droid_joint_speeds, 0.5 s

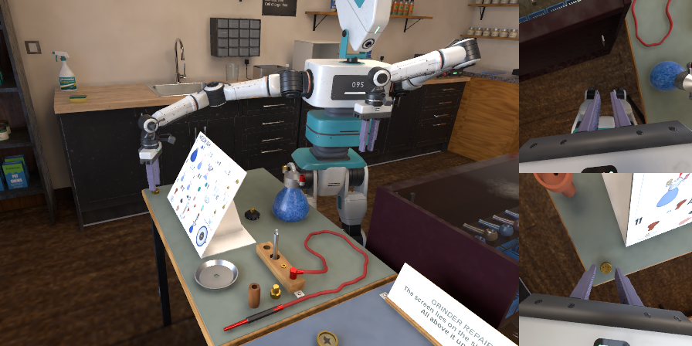R joints 117 112 -129 46 -87 73 -140, 76 -798 39, 0 0 -100, 97 -23 0, 45. L joints 120 12 -102 118 -65 73 -73, 292 -1 252, 0 0 -100, 15 -99 0, 24. Torso joints 381. Base. Camera 1398 -634 687, -89 19 -42, 19 98 3

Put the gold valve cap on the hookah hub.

[0.20, -0.02, -0.29, -0.13, 0.08, -0.10, -0.05, 0.64, 0.00, 0.00, 0.00, 0.00, 0.00, 0.00, 0.00, 0.81, 0.000, 0.000, 0.000, 0.000]
